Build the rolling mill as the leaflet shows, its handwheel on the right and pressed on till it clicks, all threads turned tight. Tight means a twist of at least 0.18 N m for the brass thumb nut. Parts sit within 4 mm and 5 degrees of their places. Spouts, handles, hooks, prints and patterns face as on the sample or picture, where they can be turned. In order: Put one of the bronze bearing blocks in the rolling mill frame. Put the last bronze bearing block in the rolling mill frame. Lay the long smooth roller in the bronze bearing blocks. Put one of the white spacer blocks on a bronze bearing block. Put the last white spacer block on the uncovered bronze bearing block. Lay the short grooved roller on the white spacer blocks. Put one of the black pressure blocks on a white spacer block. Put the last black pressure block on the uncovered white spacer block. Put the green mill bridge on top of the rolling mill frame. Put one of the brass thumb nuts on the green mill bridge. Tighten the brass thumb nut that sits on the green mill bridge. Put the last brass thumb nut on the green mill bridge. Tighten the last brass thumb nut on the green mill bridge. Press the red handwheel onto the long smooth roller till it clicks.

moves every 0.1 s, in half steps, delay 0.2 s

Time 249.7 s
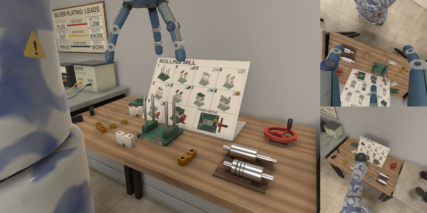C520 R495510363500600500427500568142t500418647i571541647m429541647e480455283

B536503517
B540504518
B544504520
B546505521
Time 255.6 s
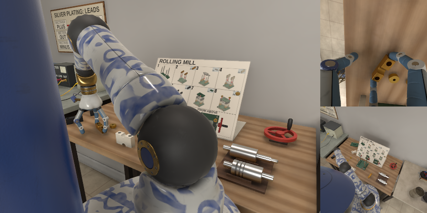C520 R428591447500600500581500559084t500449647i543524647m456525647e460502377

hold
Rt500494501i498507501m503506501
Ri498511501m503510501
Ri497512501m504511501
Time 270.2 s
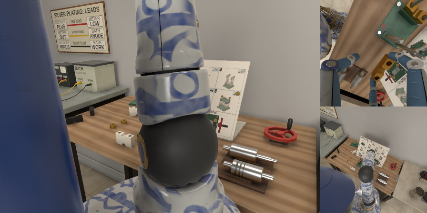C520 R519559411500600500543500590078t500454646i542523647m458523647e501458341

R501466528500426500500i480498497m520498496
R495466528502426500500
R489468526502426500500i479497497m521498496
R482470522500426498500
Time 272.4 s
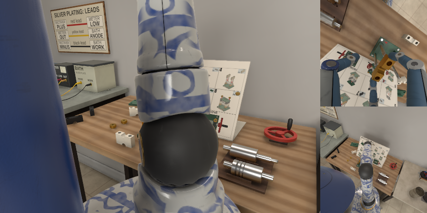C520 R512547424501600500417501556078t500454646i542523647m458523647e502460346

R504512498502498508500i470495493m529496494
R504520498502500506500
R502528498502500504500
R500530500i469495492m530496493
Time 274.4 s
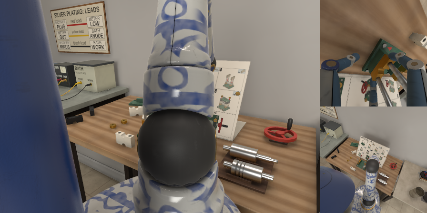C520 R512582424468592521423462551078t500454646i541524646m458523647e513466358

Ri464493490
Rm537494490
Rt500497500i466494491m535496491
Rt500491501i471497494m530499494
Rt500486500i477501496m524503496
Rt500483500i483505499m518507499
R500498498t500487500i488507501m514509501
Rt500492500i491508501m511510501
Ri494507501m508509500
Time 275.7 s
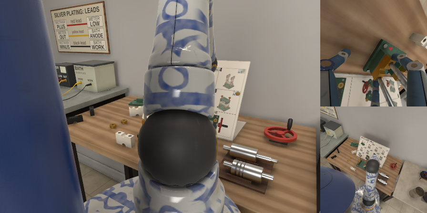C520 R513582423467592521423461551102t500433647i543533649m457534648e514466357

Ri506503499m496503499
Ri510499499m495501499
Ri511496499m491497499
Ri509495499m491495500
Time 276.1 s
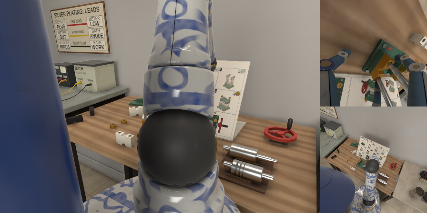C520 R512582423467592521423461551111t500433647i546540648m454541647e514466357

Ri506496499m492494500
Rm495495500
hold
hold
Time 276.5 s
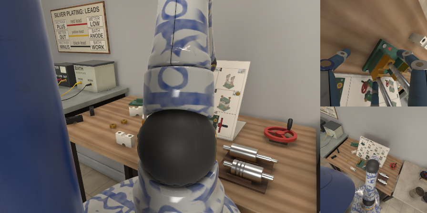C520 R512582423467592521423461551118t500433647i557535647m445537647e514466357

hold
R500484500500504500500t500506500i496497500m503498500
R504468496496512500500t500512500i491494500m508495500
R518462478486530500500t500512500i489494500m510494500
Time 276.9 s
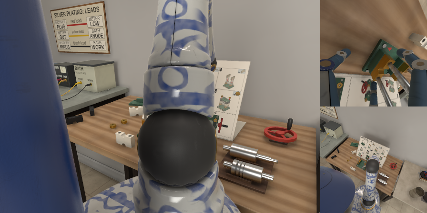C520 R512582423467592521423461551118t500433647i558534647m442533647e514466357

R533466457476550500500i489494500m510494500
R549476435472562499500t500504500i490495500m510494500
R560488421472568497500t500503500i496497500m504498500
R570498419474570495500t500505500i496498500m504498500
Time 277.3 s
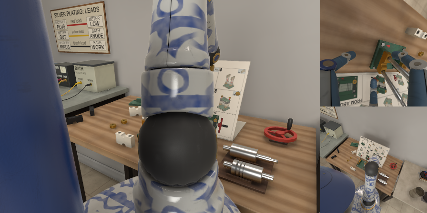C520 R517575417473594518440469574092t500445647i546527646m453527647e511462351

R577502426476570494500t500496500i498499500e496492478
R585504436476570492500t500506500i485492498m514492498
R593504444478570490500t500502500i499499500m502499500
R603504454480570490500t500504500
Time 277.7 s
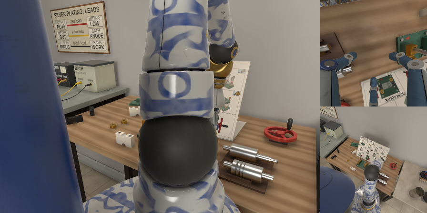C520 R533574401483598512485486598084t500447647i541524646m458524647e510459343

R603504464484570490500t500502500
R593508472486564488500
R576512476488554488500
R546516485492536490500
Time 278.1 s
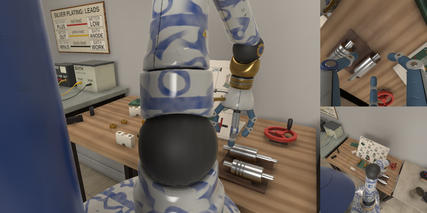C520 R554575392493600505535498594078t500452647i540523646m460523647e512460346

R522516494496522494500
R508510498
R502504500500502498500
hold
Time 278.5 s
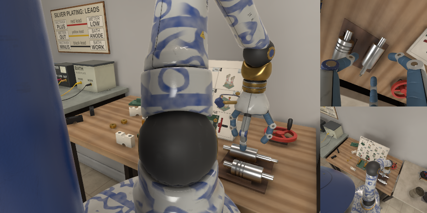C520 R563578389499600500556500583078t500452647i541523646m460523647e513463352

hold
hold
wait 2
R500512502
R500526504
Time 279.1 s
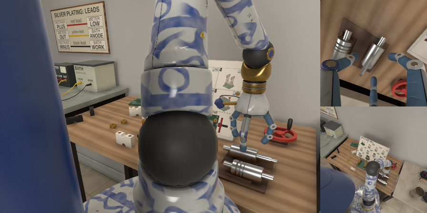C520 R563579389500600501556500583078t500452647i541523646m460523647e513463352

R500542504
R500548502
R502542502e507520532
R500526502500500500500e502514522
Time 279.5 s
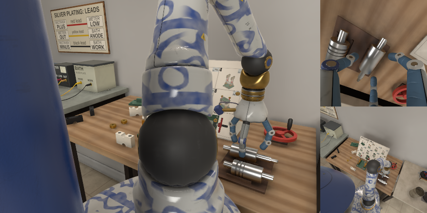C520 R563585390500600500556500583078t500452647i541523646m460523647e515465356

R500512500
hold
hold
hold
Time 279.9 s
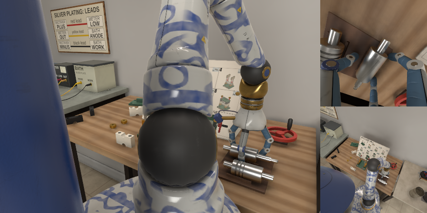C520 R563590390500600500556500583078t500452647i541523646m460523647e516468361

Rt500506500i495497500m505497500
Rt500511500i490495500m510494500
Rt500512500i490494500m511494500
Rt500513500i490494500m511494500
Rt500503500i490494500m511493500
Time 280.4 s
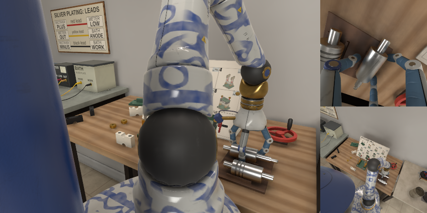C520 R563590390500600500556500583064t500460647i535520647m466520647e516468361

Rt500503499i498499500m501499499
Rt500508497i495497498m506496497
hold
Rt500510498i495496498m507495498
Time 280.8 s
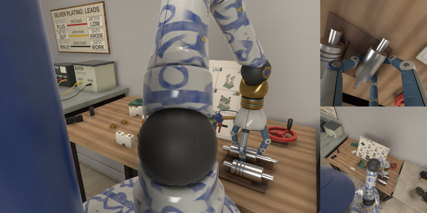C520 R563590390500600500556500583050t500463647i527516647m473517647e516468361

hold
Rt500510498i495495498m505493498
Rt500511498i494495498m505493498
Rt500512497i493494497m506492497
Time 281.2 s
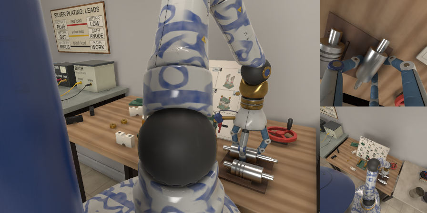C520 R563590390500600500556500583046t500465647i525515646m477517646e516468361

Rt500513497i493494497m507491497
Rt500514496i493493497m509490496
Rt500515496i492492497m509489496
Rt500516495i492491496m509488495
Rt500517495i492491496m509487495
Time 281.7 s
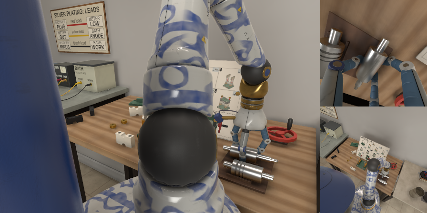C520 R563590390499600500556500583043t500466647i522515645m478516646e516468361

Rt500518494i491490495m510487494
Rt500519494i490489495m511486494
Rt500520493i489488494m511485493
Rt500521493i488487494m512484493
Ri487486493m512483492
R498494500t500522492i487486492m513482491
R498480500t500523492i486485492
R486458508t500524491i486484491m513481490
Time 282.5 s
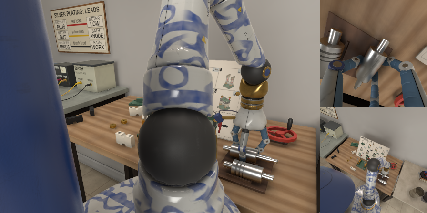C520 R563590390499600500556500583041t500466647i521514645m480516645e516468361

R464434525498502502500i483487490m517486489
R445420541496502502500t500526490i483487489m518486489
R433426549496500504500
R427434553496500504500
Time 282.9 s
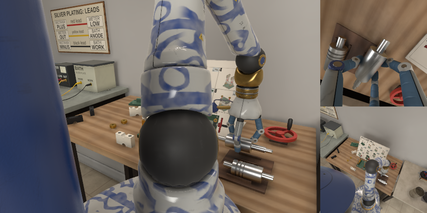C520 R558581394499600499557501582034t500466647i515514643m485514643e512465357

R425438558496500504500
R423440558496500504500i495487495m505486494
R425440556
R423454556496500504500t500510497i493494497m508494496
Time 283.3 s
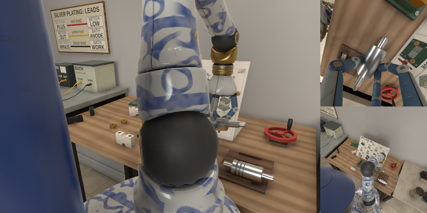C520 R542567405497600496556505582016t500476644i507510639m494510639e505462351

R425456554496500504500t500486508i514509509m485510509e472508515
R437462545498502504500t500486507i515510509
R466478523m486509507
R494496506500500502500i506504503
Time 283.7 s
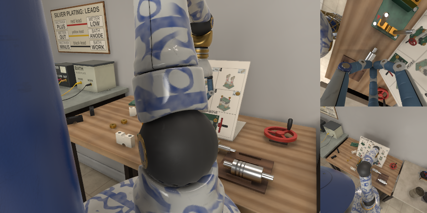C520 R526556416495600494557508582012t500484643i511506642m489506642e499462351

hold
hold
R506508494
R516520490502502498500t500494501i504503500m495503500
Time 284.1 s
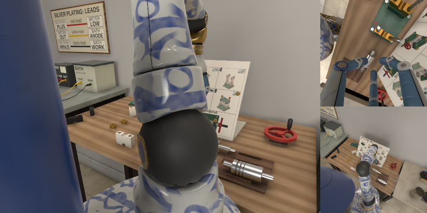C520 R524555418494600494557508582032t500476646i521512647m479512646e498463352

R530540479504502496500t500488501i509506500m490506500
R541556471504502496500t500484501i514508500m486508500
R549566465504504496500t500483500i516509500m484509500
R549568467506504494500t500487500
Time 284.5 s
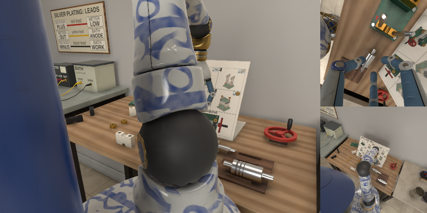C520 R528561415496600495558506581047t500468647i527516647m473516646e499463352

R543564471506504494500t500493500i507504500
R534554475504502494500
R520538486502502496500
R508524494502502498500
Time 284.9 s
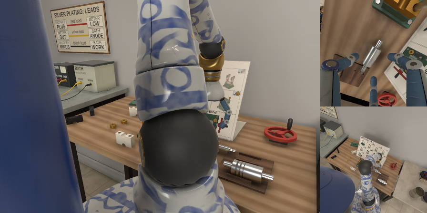C520 R538576409499600499560502580077t500453647i540523647m460523646e502464355

R502512498
hold
hold
hold
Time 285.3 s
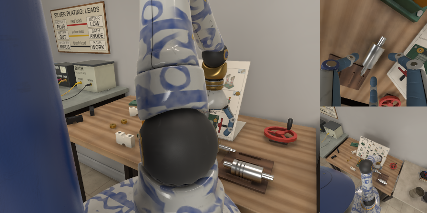C520 R540580407500600500561500579078t500453647i540524647m460523646e503465357

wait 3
R500512504
R500528506
R502544506
R502550504
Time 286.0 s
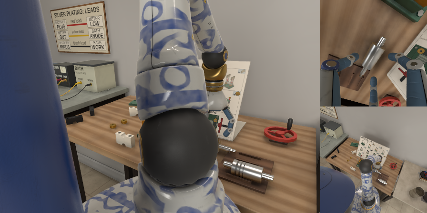C520 R540582408500600500561500579078t500453647i540524647m460523646e503466358

R500542502
R500528500e498514520
R500514498
hold
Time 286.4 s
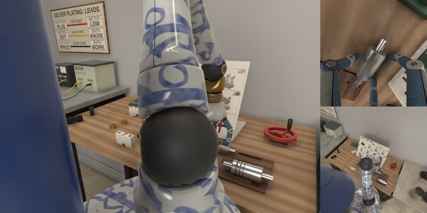C520 R540591409500600500561500579078t500453647i540524647m460523646e504470365

hold
hold
Rt500506500i495497500m505497500
Rt500511500i490494500m510494500
Rt500512500i489494500m510494500
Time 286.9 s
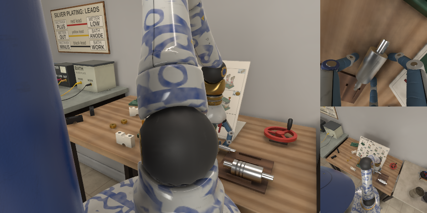C520 R540593409500600500561500579078t500453647i540524647m460523646e503471366

Rt500513500i489494500m510494500
Rt500513500i489493500m510494500
Rt500503499i497498499m502499499
Rt500510495i489493494m511493495
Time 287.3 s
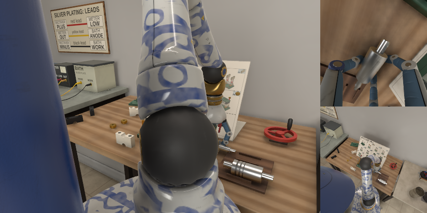C520 R540593409500600500561500579051t500467647i528517647m471517647e503471366

Rt500518491i479487488m521486489
Rt500523490i474484485m526483486
Ri479485488m521485488
R502494500t500525490i483484490m517485490
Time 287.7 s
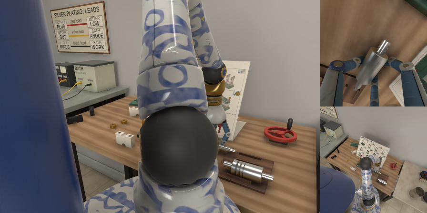C520 R540593409500600500561500579037t500469646i518515643m481515643e503471366

Ri488485491m513485491
Ri489485492
hold
hold
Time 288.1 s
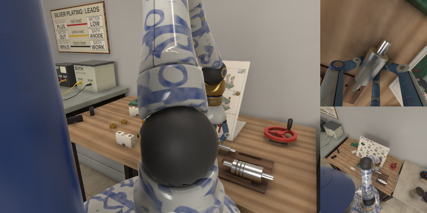C520 R540593409500600500561500579028t500469646i509514641m490514641e503471366

hold
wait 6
R500478500
R500458500
R498426500
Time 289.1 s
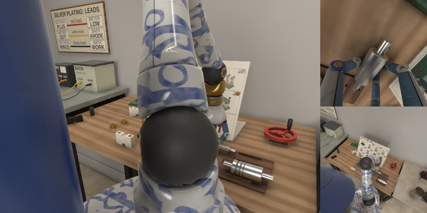C520 R540593409500600500561500579028t500469646i509514641m490514641e503471366

R498396502498498502500
R492380506496498504500
R482384512494498504500
R464394525492498502500
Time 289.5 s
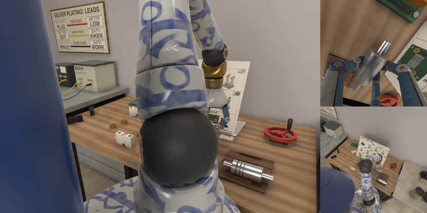C520 R540576409500600500560500580028t500469646i509514641m490514641e502466358

R449404535492498502500
R429424547492498504500
R417444556492498504500e469516527
R407468562492498504500
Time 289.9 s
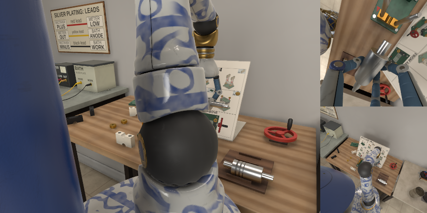C520 R531555414498600495559505581027t500469646i508515641m490514641e501462350

R405484562494496504500
R409502560494496504500
R413516558494498504500
R431540543494498506500
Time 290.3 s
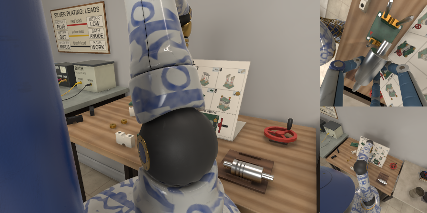C520 R512550427496599490557511581027t500469646i508515641m490514641e494466357

R459556527494498506500
R484548510
R496532502
R502510498502500500500
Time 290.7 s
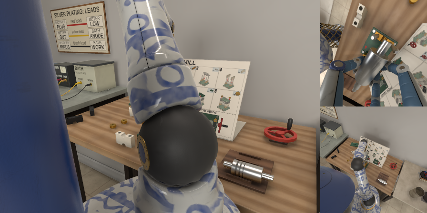C520 R499560435493599484556517581027t500469646i508515641m490514641e488474367

R502498498
hold
hold
hold
hold
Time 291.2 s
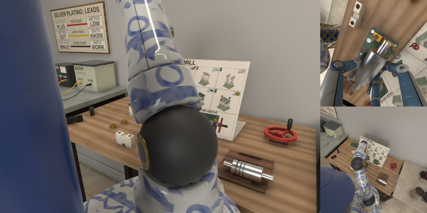C520 R499564435494599485556516582027t500470646i508515641m490514641e488475369

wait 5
R500502500502502502500
R498516500502502504500
R498534500502500504500
R498546500502500504500
R500548498e492518518
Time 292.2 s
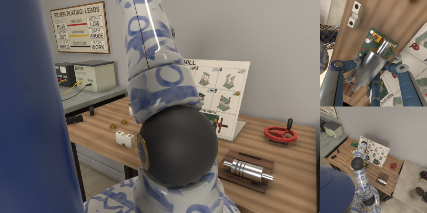C520 R498566435492599486556516581027t500470646i508515641m490515641e488476369

R502544498
R502534498
R500524498
R500514500
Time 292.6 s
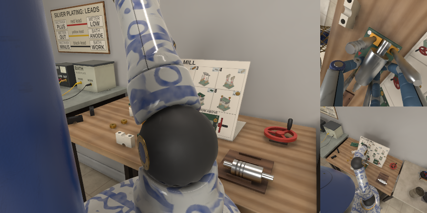C520 R498577435490599487556516581027t500470646i508515641m490515641e487479372

R500510500
hold
R502498498
hold
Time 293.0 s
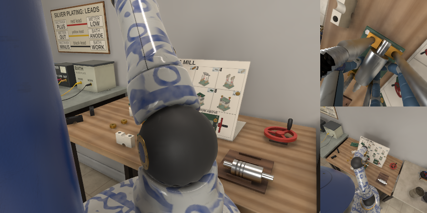C520 R498582435491599487556516582027t500470646i508515641m491515641e487481374

hold
R502500498t500522491i491490493m509491494
Rt500512496i501497499m498497500
Rt500499500i515504505m485504505
Rt500494501i520506506m479506506
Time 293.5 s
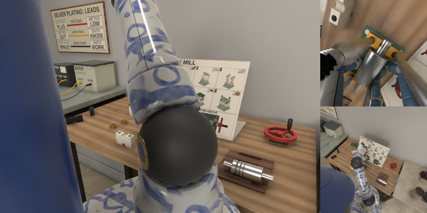C520 R498583435491599487556516582027t500470646i508515641m493516640e487481374

Rt500493501i521506505m476506506
Ri520505503m474506505
Rt500499500i522505503m471506505
Ri524504503m468506505
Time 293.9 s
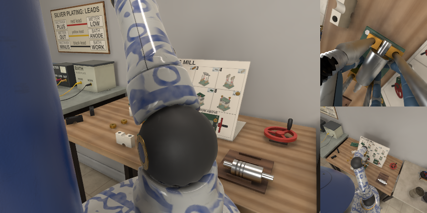C520 R498582435491599487555516582039t500465647i517519644m489518643e487481374

Ri526504503m465506504
Ri528504502m462507503
Ri530504502m459507503
Ri532504502m457507502
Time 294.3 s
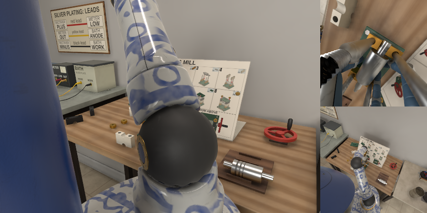C520 R498582435491599488555515582041t500464647i518519645m487519644e487481374

Ri535504502m454507502
Ri537504502m452507501
Ri539504501m450507500
Ri541504500m448507499
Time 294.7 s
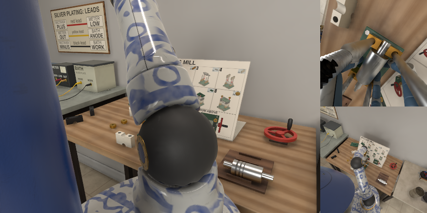C520 R498581436491599488555515582042t500464647i518519645m485520644e486481374

Ri543504500m447507498
Ri545504499m446506498
Ri543502498m449504497
Ri541501498m449503497
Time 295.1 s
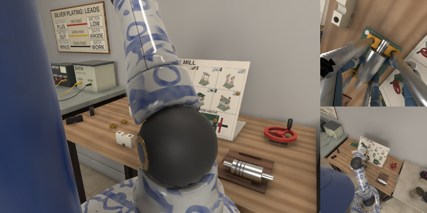C520 R498580436491599489555514582049t500464647i526519645m477519645e487480373

Ri540502498m448503497
Ri541503499m447503497
Rt500502500m446504497
R500524492t500503499m446504496
R500522492i542504499m445504496
R500522492
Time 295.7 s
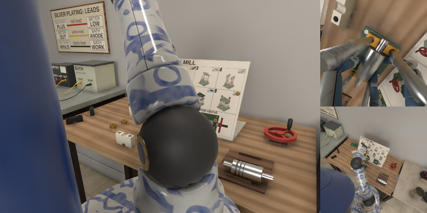C520 R498579436492599490555513582051t500463647i529516645m475517645e487480373

R498520492t500504499i543505499
R498518492m446503495
R498514494i543505499
R498512494
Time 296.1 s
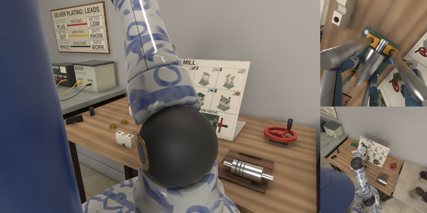C520 R498579436491599490555513582052t500463647i529516645m473516645e487480373

R498508496
R498504496t500504500i541505499
R500498498t500504499i509500501m489500501
R502488500t500507498i495496499m505497499
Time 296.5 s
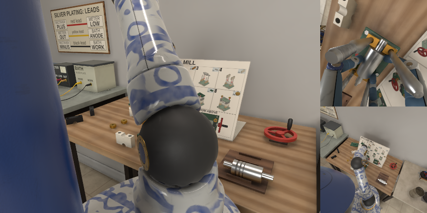C520 R498578437491599489555514582055t500464646i531517646m468516646e487480373

R506474504t500508498i491495497m511495498
R508462508t500505499i492496498m510496498
R506468508t500495501i503503501m498503501
R502484506
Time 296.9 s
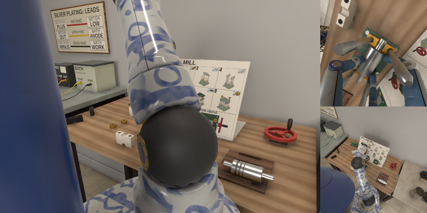C520 R498575437490599487556516582047t500469645i528515646m471515646e488479373

Rt500495501
hold
hold
hold
